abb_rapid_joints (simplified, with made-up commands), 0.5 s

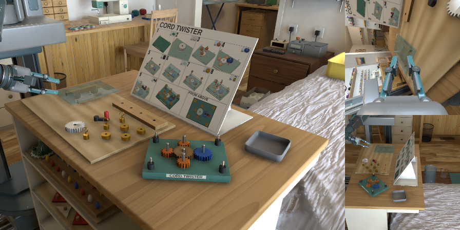R joints 27 72 34 34 55 -106 138, 489 -24 100, -4 90 -44, 23 -42 -88, 23. Torso joints 675. Base. Camera 1342 -390 430, -61 66 -44, 73 69 2
MoveAbsJ [27.1,71.9,34.3,34.3,54.6,-106.5,137.6], v10, fine, tool0;
g_MoveTo 22.6;
Set_torso [674.5];
Set_base [0.0,0.0,0.0];

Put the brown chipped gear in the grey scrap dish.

MoveAbsJ [14.2,81.0,86.9,86.9,38.8,-100.7,126.5], v500, fine, tool0;
g_MoveTo 34.7;
Set_base [0.0,-0.2,0.0];
